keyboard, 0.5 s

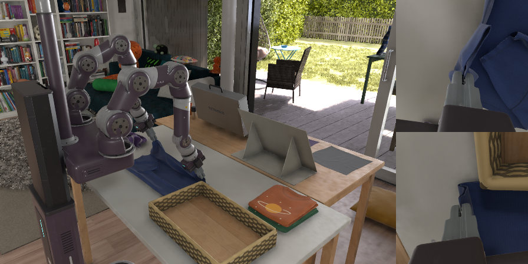R 11 731 1277, 36 90 26, -69 44 -57, 2. L -229 652 1519, 36 91 20, -62 39 -68, 2. Base. Camera 1602, 0 38 93, 100 0 0

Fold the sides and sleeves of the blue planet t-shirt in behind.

R> a17 f11 s14 i4 l6 z3 L> a40 f29 s31 k1 q8 l8 x2
